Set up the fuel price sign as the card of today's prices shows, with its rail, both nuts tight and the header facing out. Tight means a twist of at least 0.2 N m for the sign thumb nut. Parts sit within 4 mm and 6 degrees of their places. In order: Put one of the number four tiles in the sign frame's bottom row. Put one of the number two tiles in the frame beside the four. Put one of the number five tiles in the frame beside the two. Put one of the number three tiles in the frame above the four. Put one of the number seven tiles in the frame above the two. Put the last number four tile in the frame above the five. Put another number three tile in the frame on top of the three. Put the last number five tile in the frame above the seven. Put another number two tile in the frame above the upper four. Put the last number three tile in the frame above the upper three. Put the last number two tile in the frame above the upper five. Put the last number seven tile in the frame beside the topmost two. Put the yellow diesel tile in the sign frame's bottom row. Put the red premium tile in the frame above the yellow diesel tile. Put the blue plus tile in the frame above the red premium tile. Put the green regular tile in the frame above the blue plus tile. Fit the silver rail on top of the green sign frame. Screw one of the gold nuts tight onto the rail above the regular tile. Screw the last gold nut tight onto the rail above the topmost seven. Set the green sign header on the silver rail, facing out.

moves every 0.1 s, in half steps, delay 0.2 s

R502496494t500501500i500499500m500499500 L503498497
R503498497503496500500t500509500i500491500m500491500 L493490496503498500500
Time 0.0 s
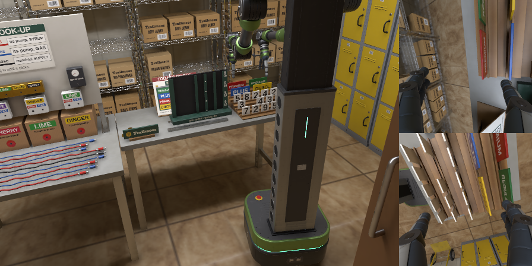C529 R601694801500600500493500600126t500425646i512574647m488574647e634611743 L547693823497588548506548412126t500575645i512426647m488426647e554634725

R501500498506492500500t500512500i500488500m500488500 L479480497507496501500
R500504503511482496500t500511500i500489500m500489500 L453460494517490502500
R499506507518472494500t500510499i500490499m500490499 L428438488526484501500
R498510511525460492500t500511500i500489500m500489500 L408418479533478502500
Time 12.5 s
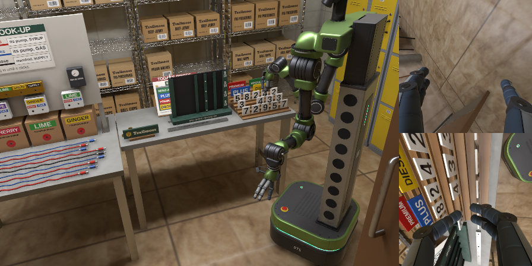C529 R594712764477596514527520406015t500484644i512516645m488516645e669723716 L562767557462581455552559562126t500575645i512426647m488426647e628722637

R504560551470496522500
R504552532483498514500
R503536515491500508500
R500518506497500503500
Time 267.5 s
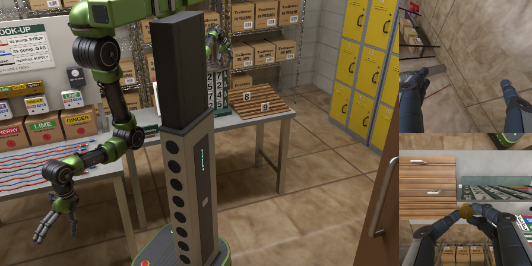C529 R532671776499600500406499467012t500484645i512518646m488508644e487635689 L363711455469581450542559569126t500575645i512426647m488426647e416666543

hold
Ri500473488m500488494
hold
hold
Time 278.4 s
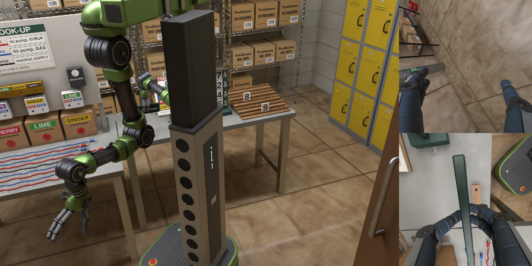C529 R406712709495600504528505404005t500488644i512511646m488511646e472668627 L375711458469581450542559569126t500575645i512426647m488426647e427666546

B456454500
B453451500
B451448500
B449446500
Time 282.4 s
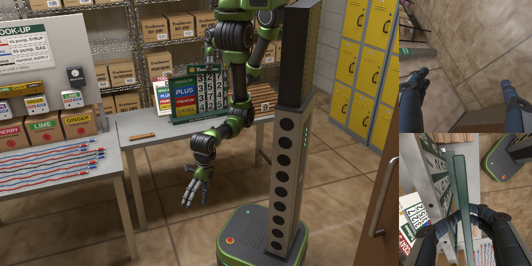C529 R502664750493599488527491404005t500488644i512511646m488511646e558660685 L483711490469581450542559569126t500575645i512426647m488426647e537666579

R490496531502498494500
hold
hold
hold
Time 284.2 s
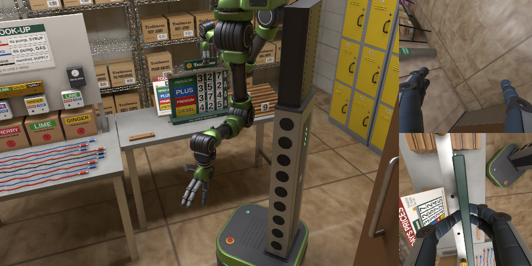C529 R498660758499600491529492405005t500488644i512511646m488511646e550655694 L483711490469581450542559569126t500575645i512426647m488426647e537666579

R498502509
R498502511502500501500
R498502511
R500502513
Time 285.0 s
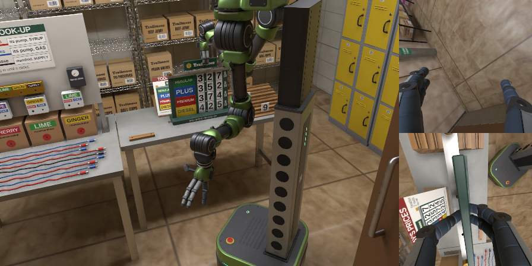C529 R498661761498600492528493404005t500488644i512511646m488511646e550654695 L483711490469581450542559569126t500575645i512426647m488426647e537666579

R498504511
R499504510
R500506506
R502508501
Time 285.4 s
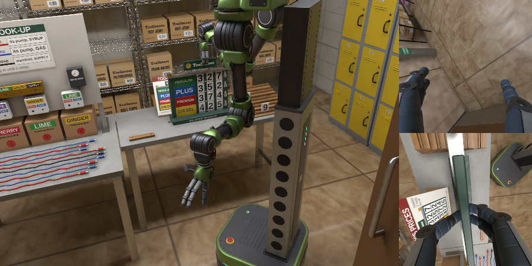C529 R497662763498600493528494404005t500488644i512511646m488511646e550653696 L483711490469581450542559569126t500575645i512426647m488426647e537666579

R501510498
R501512498
R501512498
R501498498t500523488m500476487
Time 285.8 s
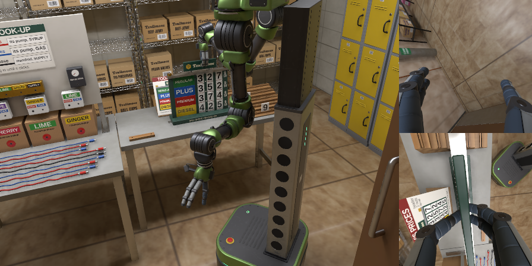C529 R497664764498600493528494404005t500488644i512510646m488511646e550654696 L483711490469581450542559569126t500575645i512426647m488426647e536666579

hold
hold
hold
hold
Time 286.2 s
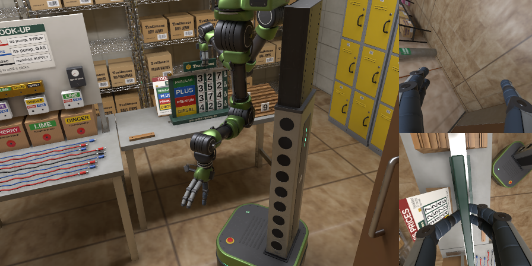C529 R497664764498600493528494404005t500488644i512510646m488511646e550654696 L483711489469581450542559569126t500575645i512426647m488426647e537666579

hold
hold
hold
R501500498
hold
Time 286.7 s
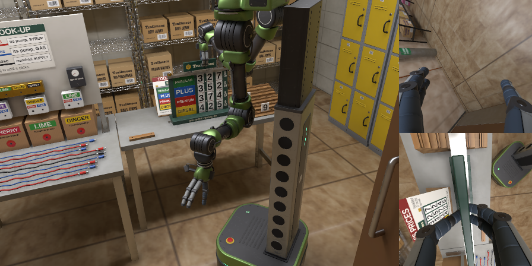C529 R497664764498600493528494404005t500488644i512510646m488511646e550654696 L483711490469581450542559569126t500575645i512426647m488426647e537666579

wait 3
R501498498
hold
R500496500
R502494501
R503496500
R504498498
R505500497
hold
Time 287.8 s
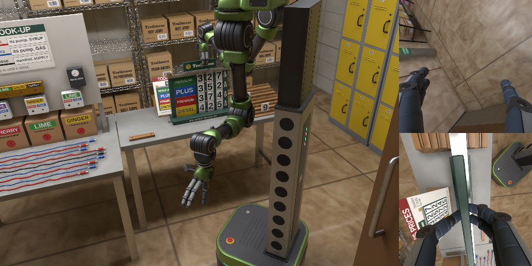C529 R496664764498600493528494404005t500488644i512510646m488511646e550653696 L483711490469581450542559569126t500575645i512426647m488426647e537666579

R503502497
hold
R501504498
R501502498
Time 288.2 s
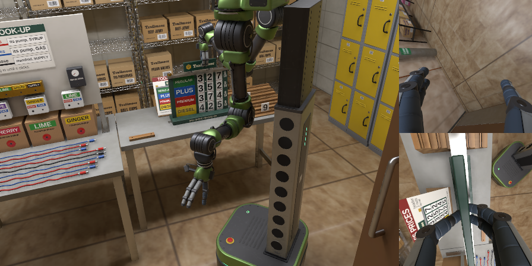C529 R497664764498600493528494404005t500488644i512510646m488511646e550654696 L483711490469581450542559569126t500575645i512426647m488426647e536666579

R501500498
R500498497
R501498496
R498496496
R498494496
hold
R500494500
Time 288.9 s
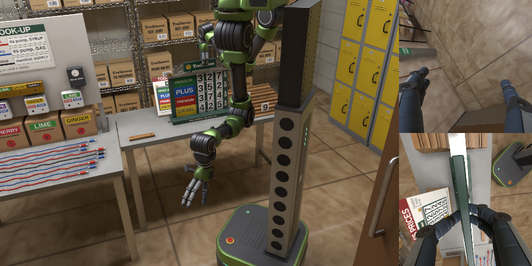C529 R496664764498600493528494404005t500488644i512510646m488511646e550654696 L483711490469581450542559569126t500575645i512426647m488426647e537666579

R500494503
R500496503
R500498500
R501502498
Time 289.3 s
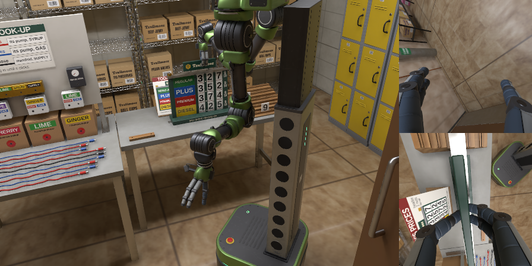C529 R496663764498600493528494404005t500488644i512510646m488511646e550654696 L483711490469581450542559569126t500575645i512426647m488426647e537666579

hold
R503502497
R503502497
R503504497
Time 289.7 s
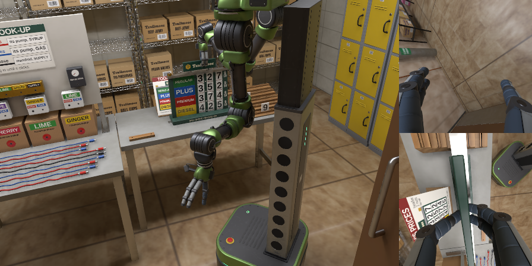C529 R496664764498600493528494404005t500488644i512510646m488511646e550653696 L483711490469581450542559569126t500575645i512426647m488426647e537666579

hold
hold
R503500500
R503498503
Rt500523489m500476486
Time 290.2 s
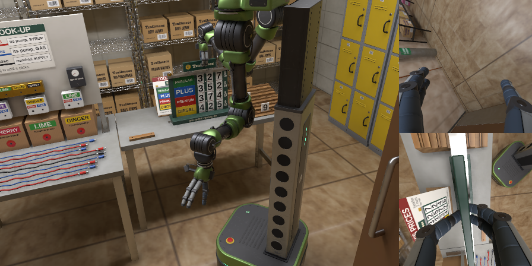C529 R496664764498600493528494404005t500488644i512510646m488511646e550654696 L483711489469581450542559569126t500575645i512426647m488426647e537666579

R506496502
hold
hold
R506496500
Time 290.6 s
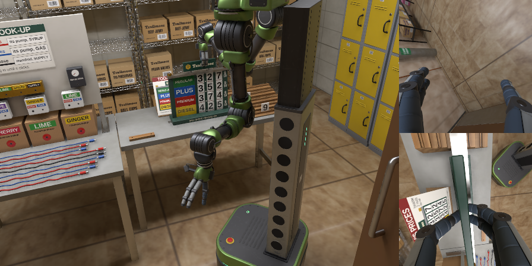C529 R496664764498600493528494404005t500488644i512510646m488510646e550653696 L483711490469581450542559569126t500575645i512426647m488426647e537666579

R507494498
R505496497
R503500497
hold
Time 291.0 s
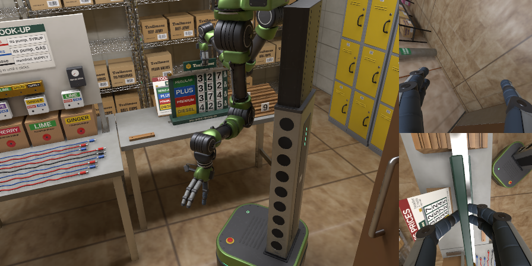C529 R497663765498600493528494404005t500487645i512510646m488510646e550654696 L483711490469581450542559569126t500575645i512426647m488426647e537666579

R501502498
R501502498
R501504498
hold
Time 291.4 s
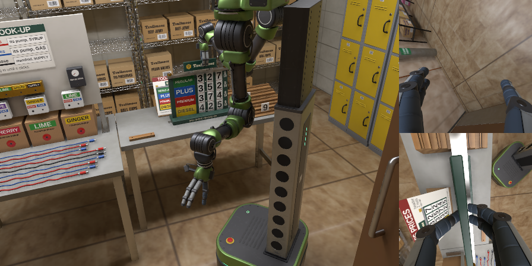C529 R497664764498600493528494404005t500487645i512510646m488510646e550654696 L483711490469581450542559569126t500575645i512426647m488426647e537666579

R500502497
R501498496
R503498497
hold
R501494496
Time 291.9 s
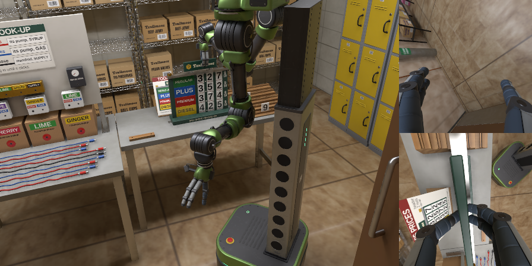C529 R497664764498600493528494404005t500487645i512510646m488510645e550654696 L483711490469581450542559569126t500575645i512426647m488426647e537666579

R501494493
hold
R502494494
hold
